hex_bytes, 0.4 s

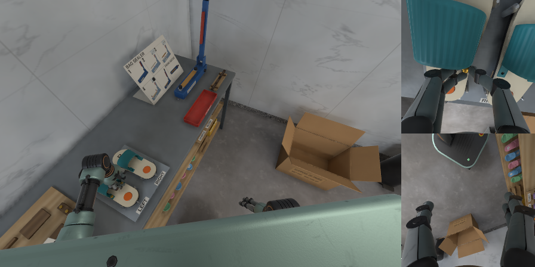R 222 722 74, -1 100 6, -63 -5 77, 126, tips 0 -75 146, 12 74 147, -12 74 147. L -387 809 238, 0 100 0, 32 0 95, 1, tips 0 9 146, 12 -10 146, -12 -9 146. Base. Camera 1679, 0 84 54, 100 0 0

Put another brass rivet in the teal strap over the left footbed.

800800800800800800000800800800800800800800800800800800800800800800F3380088E82E80077682480079C81D800800800
